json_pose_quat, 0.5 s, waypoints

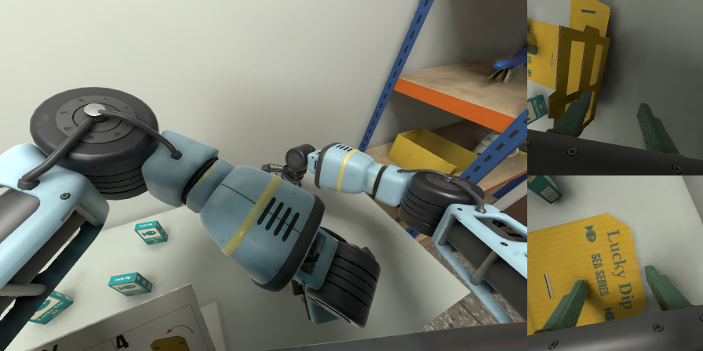R 595 -91 17, -2 30 -95, 100 9 1, 77. L 308 -103 111, 31 3 -95, -95 -9 -31, 62. Base. Camera 174 -7 560, 72 -6 -69, -9 -100 0
{"right": {"position": [0.595, -0.091, 0.017], "rotation": [0.108, -0.667, -0.730, -0.106], "gripper": 0.077}, "left": {"position": [0.308, -0.103, 0.111], "rotation": [0.115, -0.730, 0.666, -0.107], "gripper": 0.062}, "base": [0.000, 0.000, 0.000]}

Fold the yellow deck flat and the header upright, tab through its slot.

{"right": {"position": [0.594, -0.091, 0.013], "rotation": [0.107, -0.666, -0.730, -0.107]}, "left": {"position": [0.359, -0.099, 0.086], "rotation": [0.117, -0.729, 0.666, -0.107]}}
